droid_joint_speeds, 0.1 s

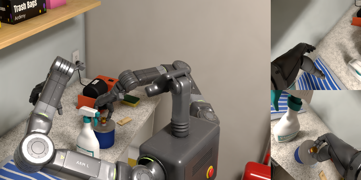R joints 114 39 -87 118 81 -72 51, 451 -56 1016, -1 -1 -100, 85 52 -1, 19, tips 15 30 124, 23 64 125, 6 63 125, -10 40 59, -21 40 54. L joints 131 44 -85 98 89 -94 54, 496 191 1170, 0 0 -100, -100 0 0, 96, tips 15 12 123, 21 -106 124, 4 -106 125, -13 -107 122, -28 -104 102. Torso joints 216. Base. Camera -387 833 1831, 53 -70 -48, -78 -62 5

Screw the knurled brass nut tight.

[0.03, 0.14, -0.03, -0.05, 0.22, 0.35, -0.63, 0.95, -0.005, -0.077, 0.020, 0.005, 0.039, 0.010, 0.002, 0.039, 0.014, 0.004, -0.002, 0.018, 0.001, 0.001, 0.009, 0.03, -0.02, 0.01, -0.03, 0.01, -0.02, -0.01, 0.00, 0.000, 0.000, 0.000, 0.000, 0.000, 0.000, 0.000, 0.000, 0.000, 0.000, 0.000, 0.000, 0.000, 0.000, 0.000, -0.011, 0.000, 0.000, 0.00]
